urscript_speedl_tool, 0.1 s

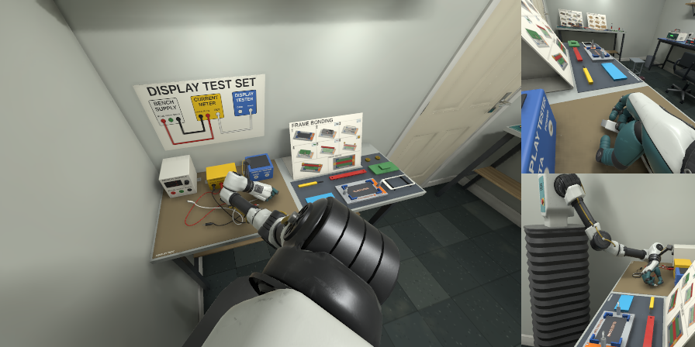R 43 702 550, 30 84 45, 91 -11 -41, 17, tips 17 25 106, 17 70 108, 6 43 74, -10 40 66, -21 39 60. Base. Head -55 46. Camera 707, 0 72 69, 100 0 0

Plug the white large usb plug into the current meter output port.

speedl(in_tool([-0.008, 0.015, 0.011, 0.11, 0.02, 0.07]), a=5)
rq_move(211)
set_thumb([0.000, 0.000, 0.000])
set_index([0.000, 0.000, 0.000])
set_middle([0.000, 0.000, 0.000])
set_ring([0.000, 0.000, 0.000])
set_little([0.000, 0.000, 0.000])
set_base([0.000, 0.000, 0.00])
set_head([0.00, 0.00])
